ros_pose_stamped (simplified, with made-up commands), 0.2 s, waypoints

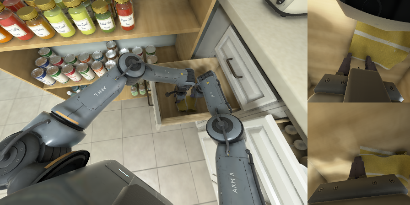R 650 -53 466, 5 8 -100, -85 -52 -8, 0. L 563 41 465, 2 -2 -100, -79 -61 0, 43. Base. Head 31 69. Camera 208 29 1184, 31 19 -93, 52 -85 0
right_pose: {position: {x: 0.6502, y: -0.0525, z: 0.4665}, orientation: {x: -0.871, y: 0.489, z: 0.001, w: 0.048}}
right_gripper: {position: 0.0000}
left_pose: {position: {x: 0.5626, y: 0.0413, z: 0.4649}, orientation: {x: 0.898, y: -0.439, z: 0.013, w: 0.007}}
left_gripper: {position: 0.0435}
base: {forward: 0.0000, left: 0.0000, turn_left: 0.000}
head: {pan: 0.548, tilt: 1.201}

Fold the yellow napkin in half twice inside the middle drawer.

right_pose: {position: {x: 0.6482, y: -0.0532, z: 0.4637}, orientation: {x: -0.871, y: 0.489, z: 0.002, w: 0.048}}
right_gripper: {position: 0.0004}
left_pose: {position: {x: 0.5576, y: 0.0382, z: 0.4609}, orientation: {x: 0.898, y: -0.439, z: 0.010, w: 0.013}}
left_gripper: {position: 0.0334}
base: {forward: -0.0002, left: -0.0003, turn_left: 0.000}
head: {pan: 0.538, tilt: 1.198}
